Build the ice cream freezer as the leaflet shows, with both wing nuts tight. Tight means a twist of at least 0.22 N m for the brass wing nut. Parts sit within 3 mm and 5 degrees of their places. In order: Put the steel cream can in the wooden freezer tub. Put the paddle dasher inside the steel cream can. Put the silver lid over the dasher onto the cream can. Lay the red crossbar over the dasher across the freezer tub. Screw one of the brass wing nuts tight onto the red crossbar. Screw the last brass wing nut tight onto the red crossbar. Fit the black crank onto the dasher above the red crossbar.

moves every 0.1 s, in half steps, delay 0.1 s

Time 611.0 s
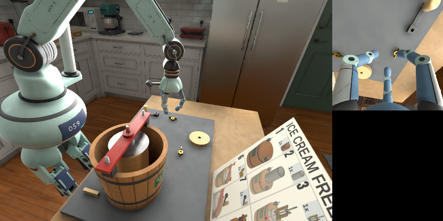C532 R508599418499600499540501591048t500468647i528516647m472516647e449474413

R508524523501486499500
hold
hold
hold
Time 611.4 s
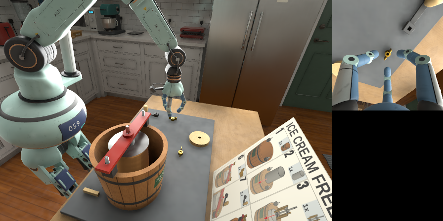C532 R510606424500600500529500596048t500468647i528516647m472516647e453478416

hold
R503510503500502500500t500506500i495497500m505498500
R506522503
R508536503500504500500t500506500i495497500m505498500
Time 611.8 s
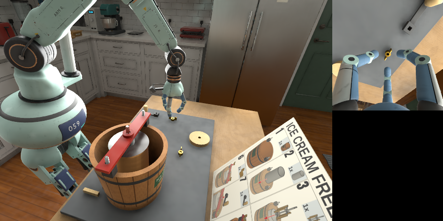C532 R510607425500600500530500595043t500471647i526515647m474515647e454480416

R508544503t500506500i495497500m505497500
R506540503t500506500i495497500m504497500
R501530501t500506500i495497500m504497500
R500516500t500506500i494497500m505497500
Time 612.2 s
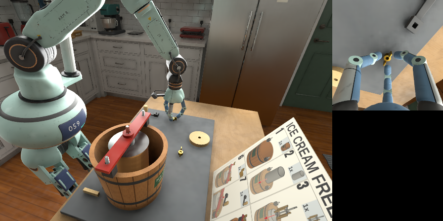C532 R512615425500600500531500595030t500478647i520511647m479512647e458486417

Rt500506500i494497500m505497500
Rt500505500
Rt500506500i494497500m505497500
Rt500501500i497498500m505497500
